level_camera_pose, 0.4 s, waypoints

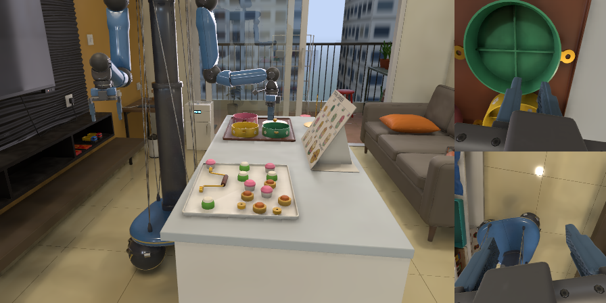R -504 336 1374, 1 100 -5, -98 0 -20, 94. L 228 435 1753, 0 100 -1, -26 -1 -97, 25. Base. Camera 1361, 0 34 94, 100 1 0
R374584593501600495402500480094 L557609688500600499474499403025 B500500500

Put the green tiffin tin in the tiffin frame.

L560612694500600500489500401025
